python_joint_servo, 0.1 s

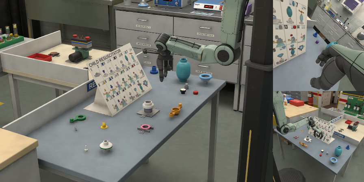R joints -9 -3 100 -33 -83 67, 514 -33 142, -1 1 -100, 54 -84 -1, 54, tips 20 20 149, 30 93 150, 8 92 150, -13 48 80. Torso joints 802. Base. Camera -915 1670 994, 64 -67 -39, -73 -68 -2
arm.servo_j([-0.162, -0.055, 1.751, -0.582, -1.440, 1.167])
arm.gripper.move(0.054)
arm.move_thumb(0.020, 0.020, 0.149)
arm.move_index(0.030, 0.093, 0.150)
arm.move_middle(0.008, 0.092, 0.150)
arm.move_ring(-0.013, 0.048, 0.080)
torso.move(0.802)
base.move(0.000, 0.000, 0.000)

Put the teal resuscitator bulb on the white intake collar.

arm.servo_j([-0.011, -0.074, 1.793, -0.487, -1.294, 0.881])
